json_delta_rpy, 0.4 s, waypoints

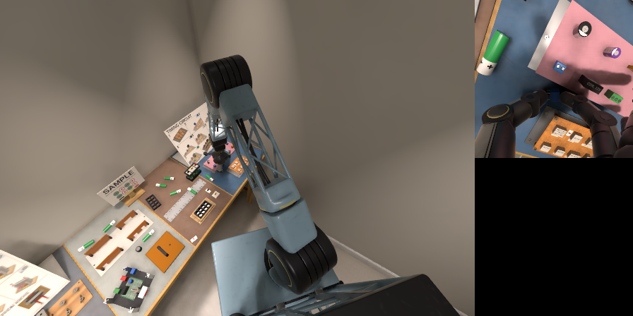R 694 109 26, 7 -3 -100, 92 -38 7, 19, tips 0 -23 175, 30 123 158, 0 20 177, -30 123 158. Base. Camera 14 184 924, 62 -17 -77, -26 -97 0

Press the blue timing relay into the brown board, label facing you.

{"arm": {"position": {"x": 0.0, "y": 0.0, "z": -0.1}, "grip": 0.00, "thumb": {"thumb_x": 0.0, "thumb_y": 7.0, "thumb_z": -2.0}, "index": {"index_x": 0.0, "index_y": -9.3, "index_z": 7.7}, "middle": {"middle_x": 0.0, "middle_y": -9.5, "middle_z": -2.5}, "ring": {"ring_x": 0.0, "ring_y": -9.8, "ring_z": 7.9}}}
